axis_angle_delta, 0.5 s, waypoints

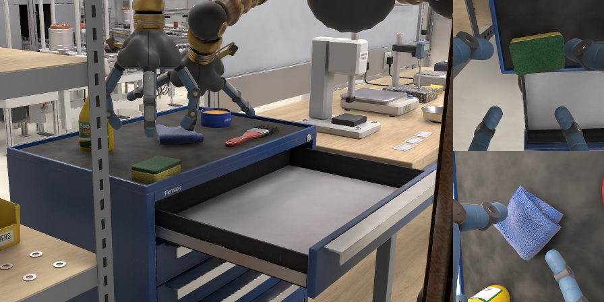R 649 -83 1051, 48 -38 -79, -47 65 -60, 74, tips 0 -47 179, 146 0 158, 0 47 179, -146 0 158. L 533 179 1084, 0 1 -100, 67 -74 -1, 115, tips 0 67 179, 67 0 179, 0 -67 179, -67 0 179. Camera -304 1051 1356, 57 -77 -27, -80 -60 1

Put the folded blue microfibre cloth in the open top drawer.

right position: 1.8 -1.1 1.1; rotation: 0.45 0.08 -0.89 32.7; gripper: 7.5; thumb: 0.0 0.0 0.0; index: 0.0 0.0 0.0; middle: 0.0 0.0 0.0; ring: -0.1 0.0 0.0
left position: 0.0 -0.1 0.0; gripper: 11.5; thumb: 0.0 0.0 0.0; index: 0.0 0.0 0.0; ring: 0.0 0.0 0.0
